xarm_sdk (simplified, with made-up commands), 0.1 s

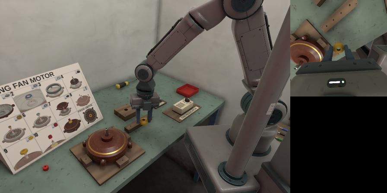R 205 399 105, -1 0 -100, 8 -100 0, 36. Camera -415 515 590, 85 -16 -51, -16 -99 5
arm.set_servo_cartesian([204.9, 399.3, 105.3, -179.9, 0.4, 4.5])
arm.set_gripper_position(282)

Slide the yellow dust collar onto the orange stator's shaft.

arm.set_servo_cartesian([186.8, 443.9, 130.6, -179.8, 0.5, 10.4])
arm.set_gripper_position(205)
